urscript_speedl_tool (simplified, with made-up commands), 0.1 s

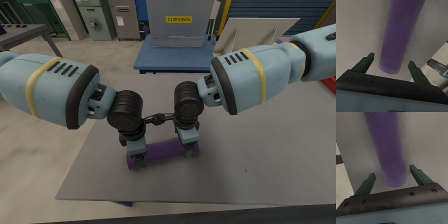R 52 410 218, 1 100 -1, -26 2 97, 94. L -95 410 186, 0 100 0, 24 0 -97, 94. Base. Head -3 48. Camera 475, 0 74 67, 100 0 0

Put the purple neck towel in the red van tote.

right: speedl(in_tool([0.000, 0.002, 0.047, -0.04, -0.01, 0.00]), a=5)
right: rq_move(36)
left: speedl(in_tool([0.000, 0.000, 0.046, 0.00, 0.00, 0.00]), a=5)
left: rq_move(36)
set_base([0.000, 0.000, 0.00])
set_head([0.00, 0.00])
